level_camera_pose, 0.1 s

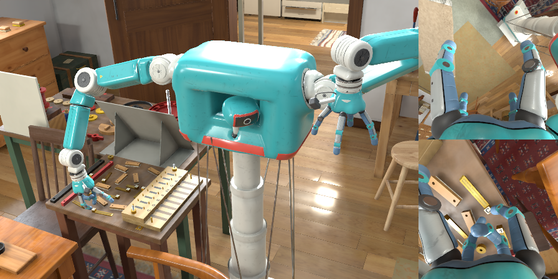R -522 1125 1480, 19 98 -5, -94 20 28, 67, tips 0 -97 106, 15 0 123, 0 -17 79, -15 0 123. L 298 603 1024, 0 100 -1, -90 0 44, 126, tips 0 73 123, 73 0 123, 0 -73 123, -73 0 123. Base. Camera 1162, -3 50 86, 100 6 0
R369781620519598495406520528067t500500500i500500500m500500500r500500500 L575651506500600499410500544126t500500500i500500500m500500500r500500500 B500500500

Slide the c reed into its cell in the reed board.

R369782620519598494406520529067t500499499i500500499r500500499
